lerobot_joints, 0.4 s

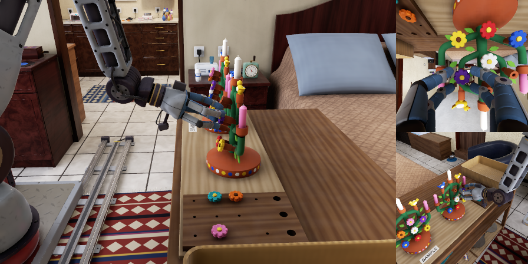R joints -59 29 134 66 -60 -108, 725 337 198, 93 1 -37, -1 100 -1, 30, tips 19 -23 147, 18 23 147, -18 23 147, -18 -23 147. Torso joints 386. Base. Camera 652 -433 512, 3 90 -42, 100 -4 -1
{"j1.pos": -59.0, "j2.pos": 29.0, "j3.pos": 133.7, "j4.pos": 66.0, "j5.pos": -60.4, "j6.pos": -107.6, "grip.pos": 24, "thumb_x.pos": 18.7, "thumb_y.pos": -22.9, "thumb_z.pos": 146.5, "index_x.pos": 18.4, "index_y.pos": 23.1, "index_z.pos": 146.9, "middle_x.pos": -18.4, "middle_y.pos": 22.8, "middle_z.pos": 146.7, "ring_x.pos": -18.4, "ring_y.pos": -22.6, "ring_z.pos": 146.7, "t1.pos": 385.9, "forward.pos": 0.0, "left.pos": 0.0, "turn_left.pos": 0.0}

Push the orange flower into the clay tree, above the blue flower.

{"j1.pos": -49.8, "j2.pos": 17.5, "j3.pos": 141.2, "j4.pos": 54.7, "j5.pos": -42.6, "j6.pos": -100.7, "grip.pos": 25, "thumb_x.pos": 18.7, "thumb_y.pos": -23.9, "thumb_z.pos": 146.5, "index_x.pos": 18.4, "index_y.pos": 24.1, "index_z.pos": 146.9, "middle_x.pos": -18.4, "middle_y.pos": 23.8, "middle_z.pos": 146.7, "ring_x.pos": -18.4, "ring_y.pos": -23.6, "ring_z.pos": 146.7, "t1.pos": 385.9, "forward.pos": 0.1, "left.pos": 0.1, "turn_left.pos": 0.0}
